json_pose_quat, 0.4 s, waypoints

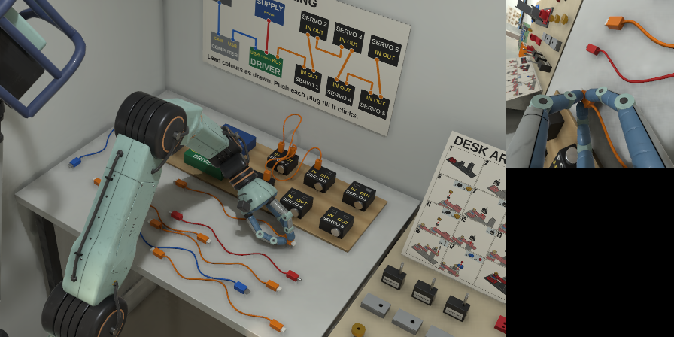R 438 -158 22, -10 -79 -60, 4 60 -80, 15, tips 0 -20 145, 12 -5 142, -12 -7 142. Base. Camera -564 -673 1152, 66 40 -64, 56 -83 5
{"arm": {"position": [0.438, -0.158, 0.022], "rotation": [0.036, -0.040, -0.894, 0.445], "gripper": 0.015, "thumb": [0.000, -0.020, 0.145], "index": [0.012, -0.005, 0.142], "middle": [-0.012, -0.007, 0.142]}, "base": [0.000, 0.000, 0.000]}

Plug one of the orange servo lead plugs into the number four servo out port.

{"arm": {"position": [0.438, -0.159, 0.045], "rotation": [0.037, -0.040, -0.893, 0.446], "gripper": 0.023, "thumb": [0.000, -0.018, 0.145], "index": [-0.018, -0.008, 0.122], "middle": [0.018, -0.008, 0.123]}}
